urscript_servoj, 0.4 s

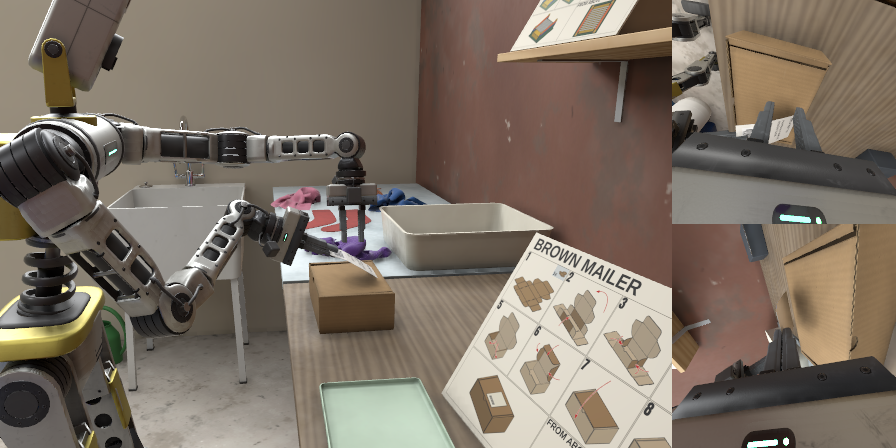R joints 28 -12 -55 89 -42 -78 -31, 524 75 149, 93 -7 -37, -37 3 -93, 0. L joints 82 22 -77 52 89 -89 -65, 589 151 156, -2 -21 -98, 100 -8 0, 28. Torso joints 476. Base. Camera 301 -1046 484, 20 95 -23, 98 -20 0
servoj([0.4858, -0.2028, -0.9538, 1.5523, -0.7296, -1.3630, -0.5494]) # right
rq_move(255) # right
servoj([1.4360, 0.3834, -1.3412, 0.9114, 1.5505, -1.5476, -1.1356]) # left
rq_move(190) # left
set_torso([0.476])
set_base([0.000, 0.000, 0.0000])

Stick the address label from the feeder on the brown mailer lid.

servoj([0.4500, -0.1573, -1.0168, 1.4905, -0.7582, -1.3068, -0.4277]) # right
rq_move(254) # right
servoj([1.4078, 0.2638, -1.3790, 0.8696, 1.5353, -1.4794, -1.0553]) # left
